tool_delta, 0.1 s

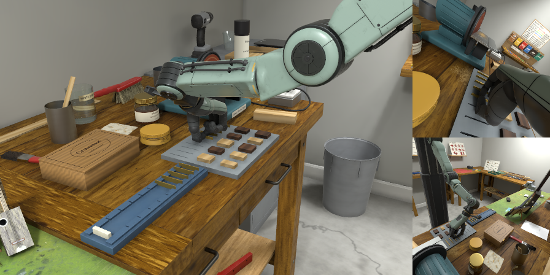R -12 452 1000, 2 99 16, 63 -14 77, 0, tips 22 47 128, 25 64 131, 8 53 89, -13 48 79. Base. Camera 463, -1 41 91, 100 2 0

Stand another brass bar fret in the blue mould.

R499500504501499500500t501508495i502491495m500499496r500500496 B500500500
